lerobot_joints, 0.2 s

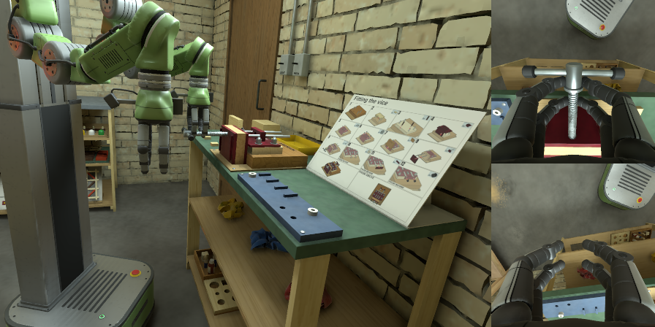R joints 26 -11 72 50 123 144 -13, 468 -386 961, 0 0 -100, -35 94 1, 27, tips 18 -22 147, 18 22 147, -18 22 147, -18 -22 147. L joints -27 -23 83 47 50 -135 17, 439 14 949, 1 1 -100, -48 88 0, 18, tips 18 17 146, 18 -17 146, -18 -12 146, -18 13 146. Torso joints 770. Base. Camera 717 -942 1153, -11 95 -29, 99 13 8
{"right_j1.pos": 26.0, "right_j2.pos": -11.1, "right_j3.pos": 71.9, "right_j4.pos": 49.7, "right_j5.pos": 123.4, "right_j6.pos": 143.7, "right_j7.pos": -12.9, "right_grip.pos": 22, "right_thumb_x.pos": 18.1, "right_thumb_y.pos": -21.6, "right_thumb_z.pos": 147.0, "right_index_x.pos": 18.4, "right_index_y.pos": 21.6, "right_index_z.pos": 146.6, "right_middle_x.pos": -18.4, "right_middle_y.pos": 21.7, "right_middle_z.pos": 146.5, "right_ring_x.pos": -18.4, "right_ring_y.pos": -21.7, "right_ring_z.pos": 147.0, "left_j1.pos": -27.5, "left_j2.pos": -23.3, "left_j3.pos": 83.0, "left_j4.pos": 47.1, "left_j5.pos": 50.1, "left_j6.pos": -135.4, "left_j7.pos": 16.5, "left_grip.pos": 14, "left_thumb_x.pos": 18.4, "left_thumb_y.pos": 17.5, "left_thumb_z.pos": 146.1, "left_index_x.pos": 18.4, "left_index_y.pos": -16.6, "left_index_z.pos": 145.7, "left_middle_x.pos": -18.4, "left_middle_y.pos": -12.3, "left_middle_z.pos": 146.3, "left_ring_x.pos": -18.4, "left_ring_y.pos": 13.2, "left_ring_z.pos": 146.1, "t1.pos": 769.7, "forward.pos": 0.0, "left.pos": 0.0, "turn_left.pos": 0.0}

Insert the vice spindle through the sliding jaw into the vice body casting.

{"right_j1.pos": 26.0, "right_j2.pos": -11.1, "right_j3.pos": 71.9, "right_j4.pos": 49.7, "right_j5.pos": 123.4, "right_j6.pos": 143.7, "right_j7.pos": -12.9, "right_grip.pos": 22, "right_thumb_x.pos": 18.1, "right_thumb_y.pos": -21.5, "right_thumb_z.pos": 147.0, "right_index_x.pos": 18.4, "right_index_y.pos": 21.7, "right_index_z.pos": 146.5, "right_middle_x.pos": -18.4, "right_middle_y.pos": 22.1, "right_middle_z.pos": 146.5, "right_ring_x.pos": -18.4, "right_ring_y.pos": -21.8, "right_ring_z.pos": 147.1, "left_j1.pos": -25.4, "left_j2.pos": -20.3, "left_j3.pos": 81.4, "left_j4.pos": 45.9, "left_j5.pos": 49.6, "left_j6.pos": -135.1, "left_j7.pos": 14.1, "left_grip.pos": 3, "left_thumb_x.pos": 18.4, "left_thumb_y.pos": 2.6, "left_thumb_z.pos": 140.0, "left_index_x.pos": 18.4, "left_index_y.pos": 4.4, "left_index_z.pos": 136.7, "left_middle_x.pos": -18.4, "left_middle_y.pos": 9.6, "left_middle_z.pos": 135.4, "left_ring_x.pos": -18.4, "left_ring_y.pos": -8.9, "left_ring_z.pos": 135.7, "t1.pos": 769.8, "forward.pos": 0.0, "left.pos": 0.0, "turn_left.pos": 0.0}
